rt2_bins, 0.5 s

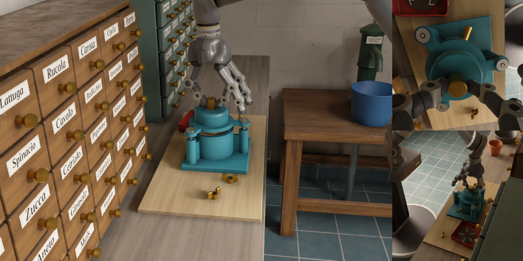R 621 -45 1024, -3 0 -100, -99 14 3, 21, tips 0 -24 175, 30 96 176, 0 20 177, -30 95 177. Camera 394 1028 1453, 22 -88 -43, -97 -24 -2

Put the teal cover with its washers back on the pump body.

0 128 128 118 128 128 128 245 128 128 128 128 128 128 128 128 128 128 128 128
